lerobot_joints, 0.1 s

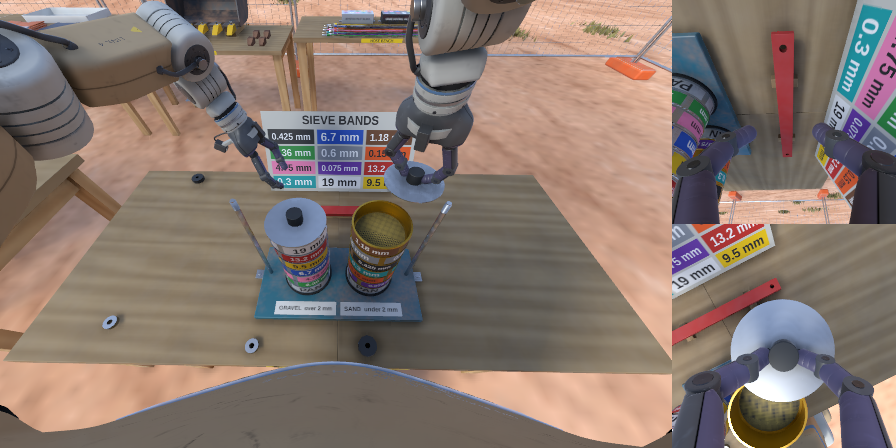R joints 142 3 -116 101 -70 32 -60, 404 -133 284, 24 -15 -96, -49 -87 1, 21, tips 0 -20 145, 0 18 146. L joints 104 12 -112 45 -66 43 -48, 534 149 165, 0 -44 -90, 100 0 -1, 53, tips 0 35 146, 0 -34 147. Torso joints 469. Base. Camera 99 2 546, 59 1 -80, 2 -100 0
{"right_j1.pos": 141.7, "right_j2.pos": 3.4, "right_j3.pos": -115.7, "right_j4.pos": 100.6, "right_j5.pos": -70.2, "right_j6.pos": 31.6, "right_j7.pos": -59.7, "right_grip.pos": 17, "right_thumb_x.pos": 0.0, "right_thumb_y.pos": -19.6, "right_thumb_z.pos": 145.3, "right_index_x.pos": 0.0, "right_index_y.pos": 18.0, "right_index_z.pos": 146.3, "left_j1.pos": 103.7, "left_j2.pos": 12.2, "left_j3.pos": -112.4, "left_j4.pos": 45.1, "left_j5.pos": -65.8, "left_j6.pos": 43.4, "left_j7.pos": -48.0, "left_grip.pos": 42, "left_thumb_x.pos": 0.0, "left_thumb_y.pos": 35.1, "left_thumb_z.pos": 145.6, "left_index_x.pos": 0.0, "left_index_y.pos": -34.1, "left_index_z.pos": 147.0, "t1.pos": 469.3, "forward.pos": 0.0, "left.pos": 0.0, "turn_left.pos": 0.0}

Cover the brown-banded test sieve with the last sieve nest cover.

{"right_j1.pos": 143.2, "right_j2.pos": -0.5, "right_j3.pos": -109.8, "right_j4.pos": 103.9, "right_j5.pos": -70.5, "right_j6.pos": 33.6, "right_j7.pos": -51.0, "right_grip.pos": 5, "right_thumb_x.pos": 0.0, "right_thumb_y.pos": 1.1, "right_thumb_z.pos": 136.3, "right_index_x.pos": 0.0, "right_index_y.pos": -12.7, "right_index_z.pos": 130.6, "left_j1.pos": 103.6, "left_j2.pos": 12.2, "left_j3.pos": -112.5, "left_j4.pos": 45.1, "left_j5.pos": -65.7, "left_j6.pos": 43.4, "left_j7.pos": -48.0, "left_grip.pos": 41, "left_thumb_x.pos": 0.0, "left_thumb_y.pos": 34.9, "left_thumb_z.pos": 145.5, "left_index_x.pos": 0.0, "left_index_y.pos": -34.0, "left_index_z.pos": 147.1, "t1.pos": 469.4, "forward.pos": 0.1, "left.pos": 0.1, "turn_left.pos": 0.0}
